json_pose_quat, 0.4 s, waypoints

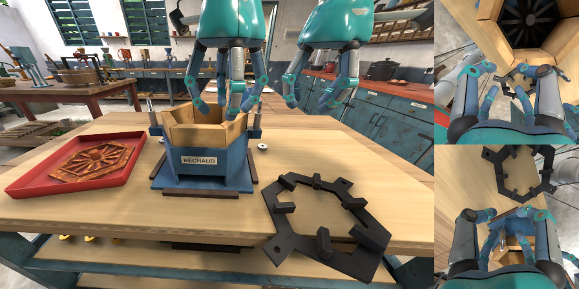R 435 -125 205, 1 0 -100, -32 95 0, 48, tips 0 -31 123, 31 0 123, 0 31 123, -31 0 123. L 388 17 205, 0 1 -100, 97 25 0, 48, tips 0 31 123, 31 0 123, 0 -30 123, -31 0 123. Base. Head 6 32. Camera 166 9 271, 85 8 -52, 10 -100 0
{"right": {"position": [0.435, -0.125, 0.205], "rotation": [0.003, -0.163, 0.987, -0.001], "gripper": 0.048, "thumb": [0.000, -0.031, 0.123], "index": [0.031, 0.000, 0.123], "middle": [0.000, 0.031, 0.123], "ring": [-0.031, 0.000, 0.123]}, "left": {"position": [0.388, 0.017, 0.205], "rotation": [0.003, -0.611, -0.792, -0.003], "gripper": 0.048, "thumb": [0.000, 0.031, 0.123], "index": [0.031, 0.000, 0.123], "middle": [0.000, -0.030, 0.123], "ring": [-0.031, 0.000, 0.123]}, "base": [0.000, 0.000, 0.000], "head": [0.100, 0.551]}

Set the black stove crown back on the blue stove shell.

{"right": {"position": [0.372, -0.218, 0.123], "rotation": [0.001, -0.381, 0.924, -0.003], "gripper": 0.049, "thumb": [0.000, -0.030, 0.123], "index": [0.030, 0.000, 0.123]}, "left": {"position": [0.350, -0.075, 0.146], "rotation": [0.001, -0.437, -0.899, -0.002], "gripper": 0.049, "index": [0.032, 0.000, 0.123], "middle": [0.000, -0.030, 0.122]}}
